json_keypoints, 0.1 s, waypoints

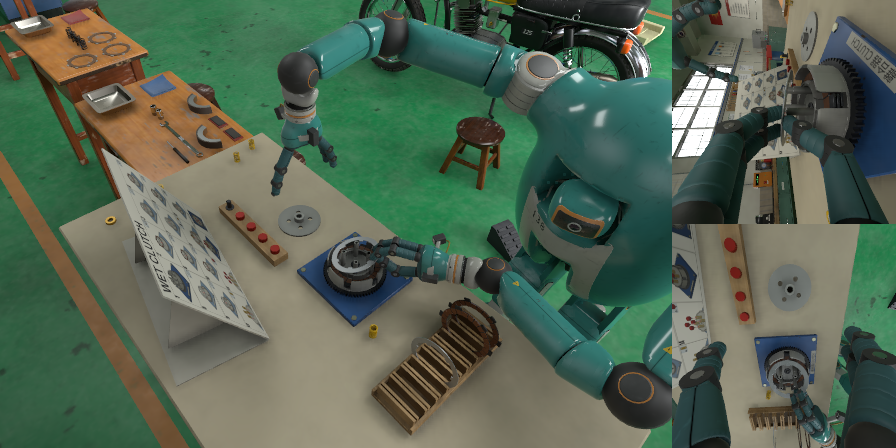R 524 -378 202, -1 -1 -100, -98 -19 1, 126, tips 0 -75 146, 12 74 147, -12 74 147. L 457 -179 93, 63 -76 -15, -10 11 -99, 0, tips 0 5 144, 12 -7 146, -12 -7 146. Base. Camera 863 310 848, -36 -59 -72, -86 51 1
{"right": {"points": [525.7, -376.1, 322.4, 595.8, -363.7, 201.3, 452.4, -391.4, 203.5], "thumb": [0.0, -74.9, 145.6], "index": [11.5, 73.7, 146.7], "middle": [-11.5, 73.7, 146.7]}, "left": {"points": [381.1, -88.0, 111.1, 456.2, -177.9, 83.6, 458.2, -180.1, 103.3], "thumb": [0.0, 5.4, 144.3], "index": [11.5, -6.7, 146.1], "middle": [-11.5, -6.8, 146.1]}, "base": [0.0, 0.0, 0.000]}

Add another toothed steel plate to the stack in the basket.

{"right": {"points": [525.6, -376.5, 322.4, 596.1, -364.6, 201.4, 452.3, -390.5, 203.4], "index": [11.5, 73.6, 146.8]}, "left": {"points": [381.1, -87.9, 104.1, 456.2, -177.9, 76.6, 458.2, -180.1, 96.4], "thumb": [0.0, -21.1, 127.4], "index": [11.5, 16.2, 133.1], "middle": [-11.5, 14.7, 134.6]}, "base": [0.0, 0.2, 0.000]}
